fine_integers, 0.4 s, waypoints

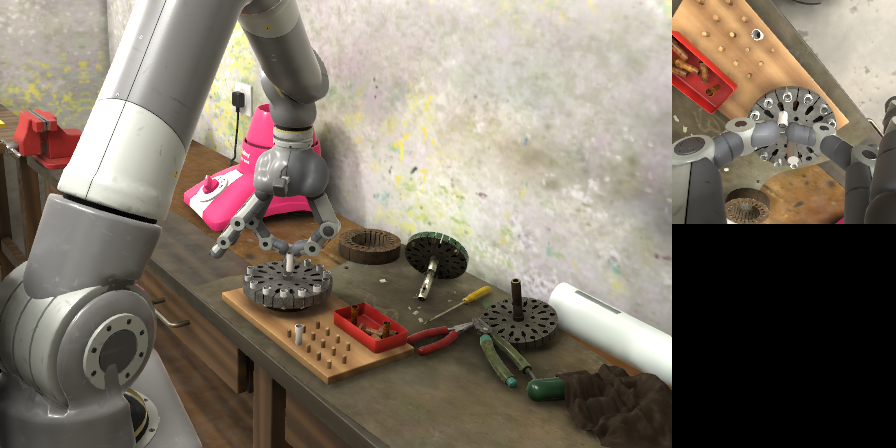R 434 393 126, 0 0 -100, -81 58 0, 5, tips 0 -17 159, 30 110 169, 0 12 160, -30 108 170. Camera -4 -672 611, 41 84 -35, 91 -42 5
43387,39271,12605,14307,-27936,-31,495,0,-1659,15861,3034,10973,16902,0,1166,16038,-3034,10766,17016

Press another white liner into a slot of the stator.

42223,48633,11605,14379,-27937,-44,0,0,-1086,15547,3034,10804,17060,0,356,15620,-3034,9994,17426
